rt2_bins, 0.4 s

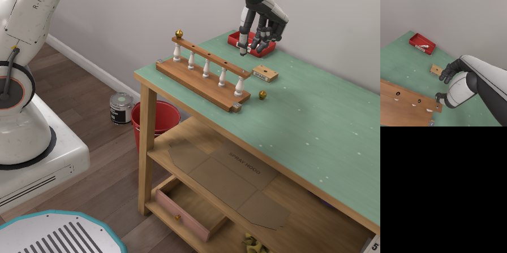R 763 -111 984, -4 2 -100, 100 -5 -4, 42, tips 21 35 176, 34 98 178, 9 98 178, -14 57 93, -30 55 85. Camera -98 -655 1462, 58 50 -64, 72 -69 11

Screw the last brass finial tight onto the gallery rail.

0 142 79 85 125 122 152 176 128 128 128 128 128 128 128 128 128 128 128 128 128 128 128
